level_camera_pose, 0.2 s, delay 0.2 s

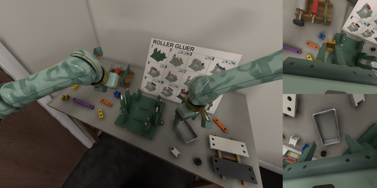R 193 473 255, 0 100 0, -93 0 -37, 86. L -120 354 366, 16 82 56, 97 -1 -26, 22. Base. Head 0 49. Camera 537, 0 75 66, 100 0 0
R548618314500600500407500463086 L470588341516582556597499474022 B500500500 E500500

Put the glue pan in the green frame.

L480587337525578557592500460000
